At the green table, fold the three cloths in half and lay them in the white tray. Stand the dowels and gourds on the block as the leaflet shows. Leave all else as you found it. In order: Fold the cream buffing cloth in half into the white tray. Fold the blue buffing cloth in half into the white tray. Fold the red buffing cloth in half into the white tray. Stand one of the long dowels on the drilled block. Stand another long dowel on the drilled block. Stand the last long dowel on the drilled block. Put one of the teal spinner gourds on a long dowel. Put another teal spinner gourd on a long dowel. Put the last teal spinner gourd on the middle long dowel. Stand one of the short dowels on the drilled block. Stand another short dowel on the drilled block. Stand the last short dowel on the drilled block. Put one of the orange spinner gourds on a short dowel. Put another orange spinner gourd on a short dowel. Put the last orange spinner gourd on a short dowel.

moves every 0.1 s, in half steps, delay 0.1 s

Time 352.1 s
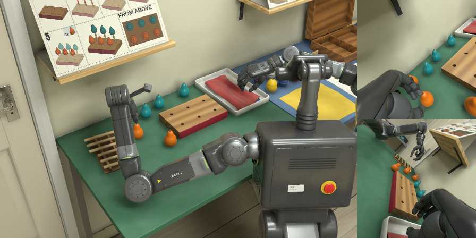C538 R572738603463592508409465478027t515526625i521567626m504568625r488568622l473569609e679712574 L457735550526596508527501404019t515470624i524436626m506436625r490460566l478461559e468749478

R525498507491514508500 L449504467503490494500e504498479
R525498507490514510500 L447504468503490494500e503498485
R524496505490514510500 L447506468502490492500e503496482
R525496507492516509500 L450508469502490492500e502492480
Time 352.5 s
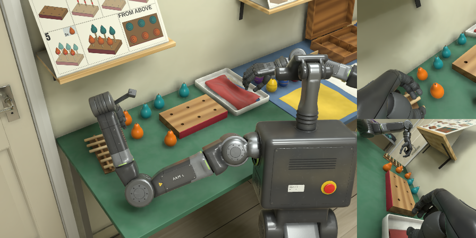C538 R576738604458590506410458490027t515526625i521567626m504568625r488568622l473569609e686714571 L446737544531595512534501406022t515471625i524434626m506435625r490460566l478461560e469749474

R526496506492516509500 L449508467503490494500e503494485
R525498504491514508500 L450508469503490494500
R524496505491514508500 L451508471502490492500
R518498503492512507500 L461506476501492495500
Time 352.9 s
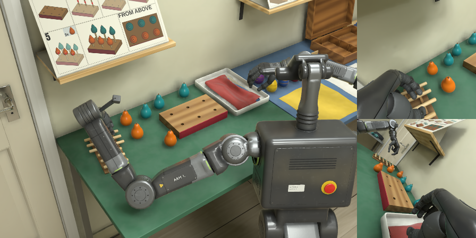C538 R581737605453588505412453502027t515526625i521567626m504568625r488568622l473569609e692715569 L436739538535592516540501409022t515471625i524434626m506435625r490460566l478461560e469748471

R514496504496508505500 L474504483501494497500
hold
hold
hold
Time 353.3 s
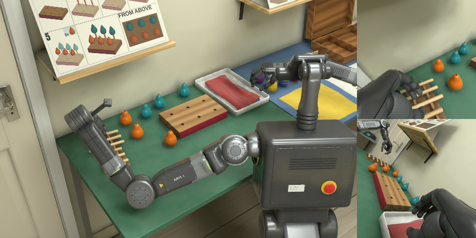C538 R583737606451587505413451508027t515526625i521567626m504568625r488568622l473569609e695716567 L431740535537591518544500410022t515471625i524434626m506435625r490460566l478461560e469748471

L501496497
hold
Le499492491
Le502484476
Le503476468
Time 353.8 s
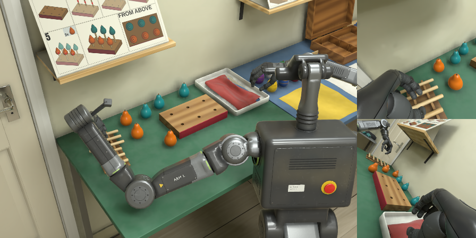C538 R583737606451587505413451508027t515526625i521567626m504568625r488568622l473569609e695716567 L431740535537591518544500410022t515471625i524434626m506435625r490460566l478461560e469747470

Le502474471
Le504472467
Le504468467
Le503468473
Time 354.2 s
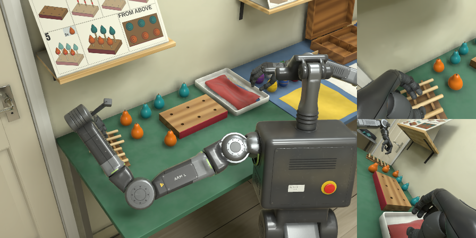C538 R583737606451587505413451508027t515526625i521567626m504568625r488568622l473569609e695716567 L431740535537591518544500410022t515471625i524434626m506435625r490460566l478461560e470742464

Le505468472
Re498498501 Le506466474
Le507462473
Le507460475
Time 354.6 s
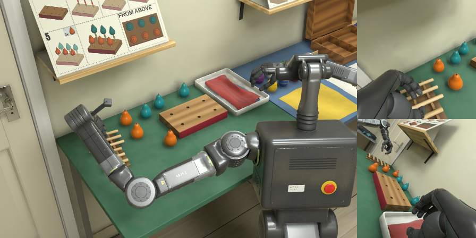C538 R583737606451587505413451508027t515526625i521567626m504568625r488568622l473569609e695716567 L431740535537591517544500410022t515471625i524434626m506435625r490460566l478461560e471735458

R502498496498500501500 Le504470484
hold
R502500499
hold
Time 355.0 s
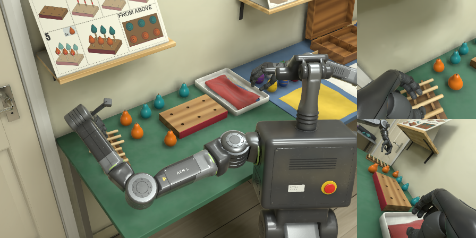C538 R583737606451587505414450508027t515526625i521567626m504568625r488568622l473569609e695716567 L431740535537591518544500410022t515471625i524434626m506435625r490460566l478461560e472729454

hold
hold
L496504498
L492512498e496512509
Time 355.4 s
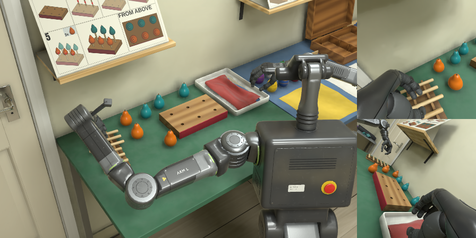C538 R583737606451587504414450508027t515526625i521567626m504568625r488568622l473569609e695716567 L431740535537591518544500410022t515471625i524434626m506435625r490460566l478461560e472729454

L486520499e495520515
L481524499e496526516
L478528499e495528519
L478528499e494526517
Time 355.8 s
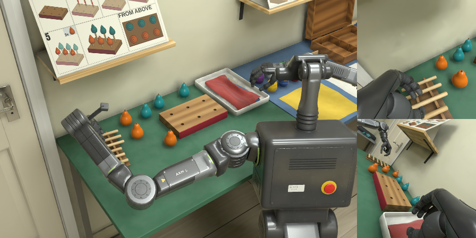C538 R583737606451587505414450508027t515526625i521567626m504568625r488568622l473569609e695716567 L427745535537591518544500410022t515471625i524434626m506435625r490460566l478461560e471733456

L480530498500498500500e498528520
L480526498e496518516
L483520498e498506508
L489514497
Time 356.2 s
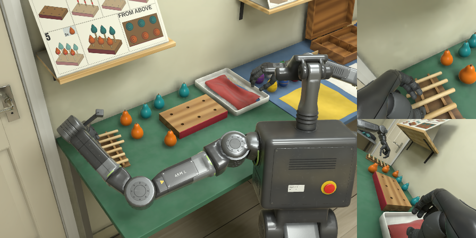C538 R583737606451587505414450508027t515526625i521567626m504568625r488568622l473569609e695716567 L422751535537591518544500410022t515471625i524434626m506435625r490460566l478461560e470738460

L496506498
hold
hold
hold
L498502501
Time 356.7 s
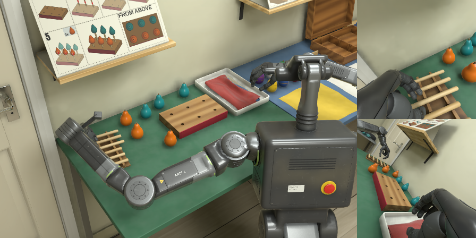C538 R583737606451587505414450508027t515526625i521567626m504568625r488568622l473569609e695716567 L421753535537591518544500410022t515471625i524434626m506435625r490460566l478461560e470738460

L496506505
L494512506500502500500
L494516506
L493518504
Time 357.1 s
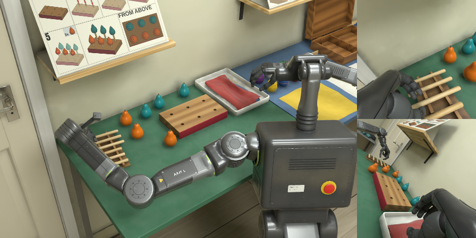C538 R583737606451587505414450508027t515526625i521567626m504568625r488568622l473569609e695716567 L420755536537591518544500410022t515471625i524434626m506435625r490460566l478461560e469738461

L495520503
L498522501
L502522499
L503516498
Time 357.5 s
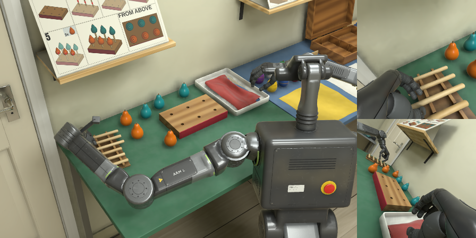C538 R583737606451587505414450508027t515526625i521567626m504568625r488568622l473569609e695716567 L419760537537591518544500410022t515471625i524434626m506435625r490460566l478461560e469739462

L502510499
hold
hold
hold
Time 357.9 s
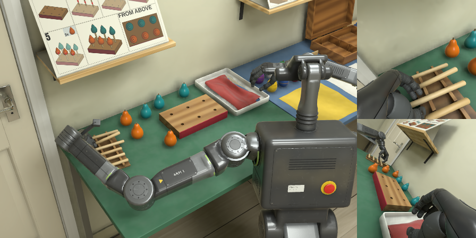C538 R583737606451587505414450508027t515526625i521567626m504568625r488568622l473569609e695716567 L419763537537591518544500410022t515471625i524434626m506435625r490460566l478461560e470740462

Lt500494500i500506500m500505500
hold
Lt500494500i500506500m500505500
Lt500495500i500506500m500505500
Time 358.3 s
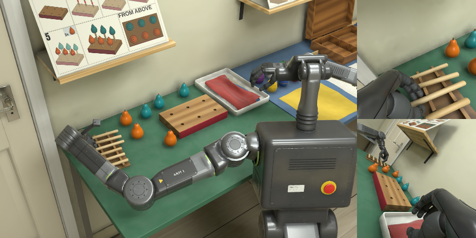C538 R583737606451587505414450508027t515526625i521567626m504568625r488568622l473569609e695716567 L419763537537591518544500410012t515467625i524439626m506439625r490460566l478461560e470740462

Lt500495500i500506500m500505500
Lt500500499i499502500m500505500
Lt500492497i499504498m500503498
Lt501481493i498509496m499507496r500500497l501499498
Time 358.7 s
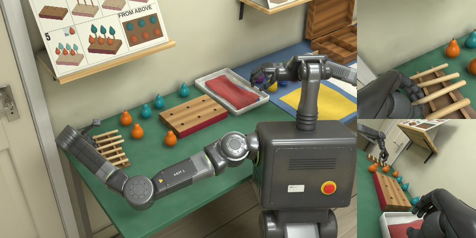C538 R583737606451587505414450508027t515526625i521567626m504568625r488568622l473569609e695716567 L419763537537591518544500410009t515466625i524442626m506443626r490460566l478461560e470740462

Lt503471488i497514494m499510494
Lt503471487i497514494m499512493r500500497l501500497
Li497515494r500500497l501500498
Lt503473488m499513493r500500497l500500498
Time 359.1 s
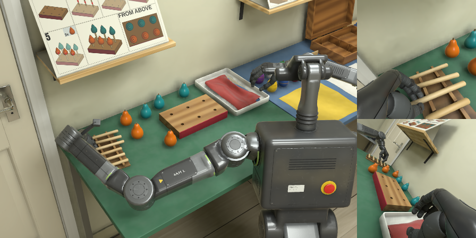C538 R583737606451587505414450508027t515526625i521567626m504568625r488568622l473569609e695716567 L419763537537591518544500410005t515463624i524443626m506443625r490460563l479461557e470740462

Lr500500497l500500498
Lr500500497l500500498
hold
Lr500499497l500499498
L503488498501502502500
L503478498
